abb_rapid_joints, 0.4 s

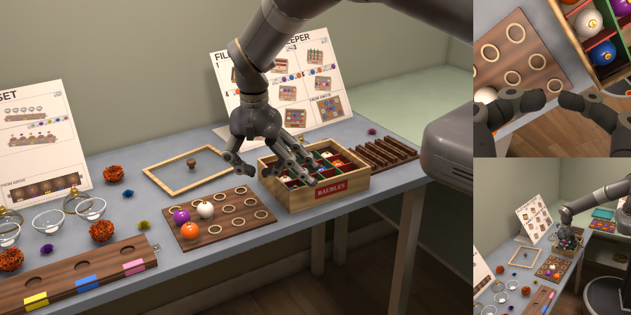R joints -79 59 -62 114 50 65 104, 483 247 901, 0 -1 -100, -78 -63 1, 12, tips 0 -19 158, 30 124 157, 0 17 161, -30 122 159. Torso joints 822. Base. Camera -213 811 1455, 70 -51 -49, -62 -78 -7
MoveAbsJ [-78.8,59.2,-62.3,113.7,49.7,64.7,103.7], vmax, fine, tool0;
g_MoveTo 12.4;
Set_thumb [0.0,-18.9,158.0];
Set_index [30.3,124.5,156.9];
Set_middle [0.0,16.7,160.5];
Set_ring [-30.3,122.0,159.4];
Set_torso [821.9];
Set_base [0.0,0.0,0.0];

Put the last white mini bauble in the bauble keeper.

MoveAbsJ [-76.5,63.3,-59.3,98.5,44.8,69.0,106.5], vmax, fine, tool0;
g_MoveTo 12.7;
Set_index [30.3,124.3,157.3];
Set_middle [0.0,16.8,160.4];
Set_ring [-30.3,126.2,155.2];
Set_base [-0.1,0.0,0.0];
